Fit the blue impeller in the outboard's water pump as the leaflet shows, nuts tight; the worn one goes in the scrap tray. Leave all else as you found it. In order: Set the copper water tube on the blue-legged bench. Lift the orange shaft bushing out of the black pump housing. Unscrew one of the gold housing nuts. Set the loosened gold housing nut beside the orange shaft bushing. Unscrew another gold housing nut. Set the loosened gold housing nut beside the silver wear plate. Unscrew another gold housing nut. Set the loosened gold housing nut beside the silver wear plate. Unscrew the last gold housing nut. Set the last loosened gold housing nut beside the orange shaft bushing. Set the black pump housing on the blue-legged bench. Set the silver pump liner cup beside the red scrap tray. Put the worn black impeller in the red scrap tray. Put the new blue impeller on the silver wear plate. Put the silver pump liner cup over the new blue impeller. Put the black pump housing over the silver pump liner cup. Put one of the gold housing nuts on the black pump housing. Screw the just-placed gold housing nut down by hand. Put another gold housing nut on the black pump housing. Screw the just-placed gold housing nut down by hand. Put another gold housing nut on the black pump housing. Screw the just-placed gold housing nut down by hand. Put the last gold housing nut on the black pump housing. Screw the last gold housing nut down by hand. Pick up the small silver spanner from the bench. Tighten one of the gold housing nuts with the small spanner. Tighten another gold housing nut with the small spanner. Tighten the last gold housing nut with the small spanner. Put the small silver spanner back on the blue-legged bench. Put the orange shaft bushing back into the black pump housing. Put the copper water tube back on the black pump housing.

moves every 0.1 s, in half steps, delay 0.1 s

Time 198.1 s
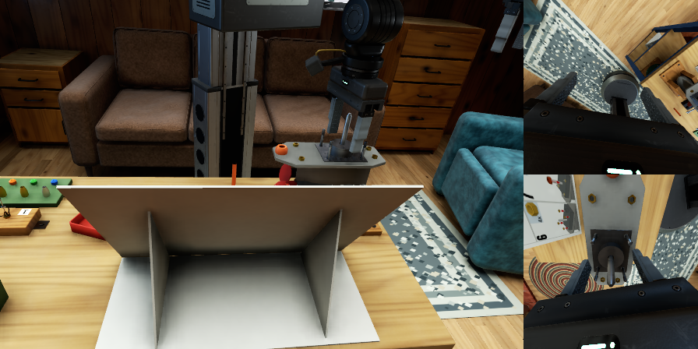C533 R544571400500600500461500592087e489476392 L640535451500600500421500439110e626455511

R415444493500442500500
R387478491500424500500
R375508488500414502500
R375520488500414502500e392490480
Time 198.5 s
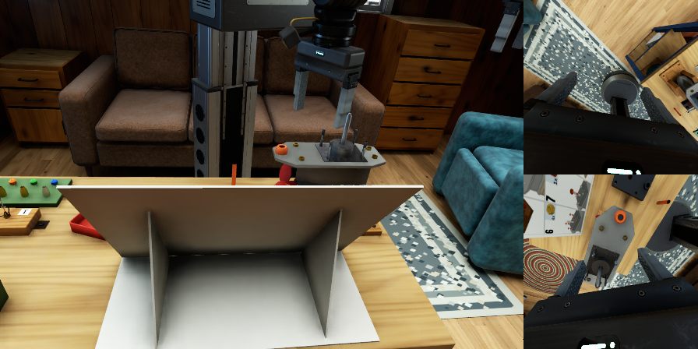C533 R524564399500600499423501564089e470468388 L640535451500600500421500439110e626455511

R377528489502414502500e392500484
R383536493502418500500e390522484
R399558494500428500500e404554481
R419584494500444500500e430574481
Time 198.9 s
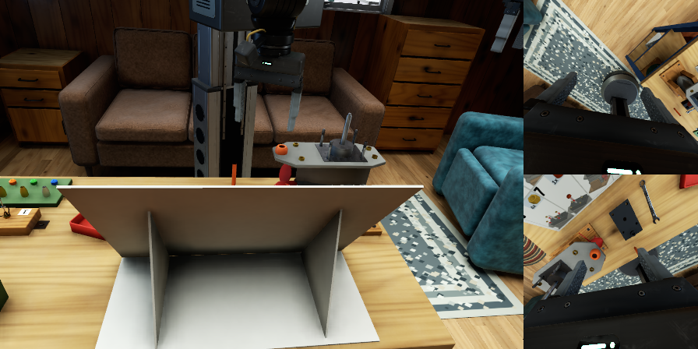C533 R501571398501600500401501514089e449474384 L640535451500600500421500439110e626455511

R445606494500462502500e458592481
R468620496500478502500
R480622498498486500500
R482618499498488500500e490592495 Le498496502
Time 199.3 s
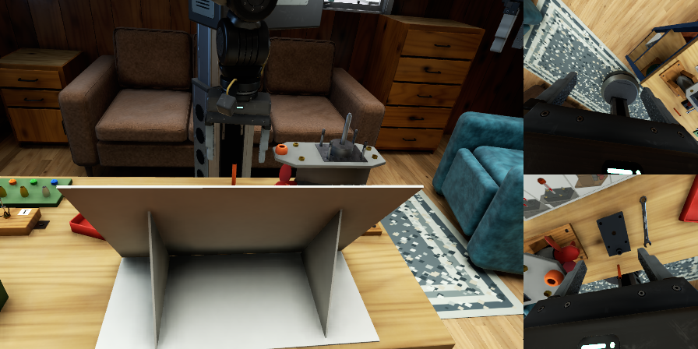C533 R493593397500600500400500493089e444492381 L640535451500600500421500439110e626455511

R484598499500490500500e488580499
R488572499500492498500e492554503
R494540498
hold
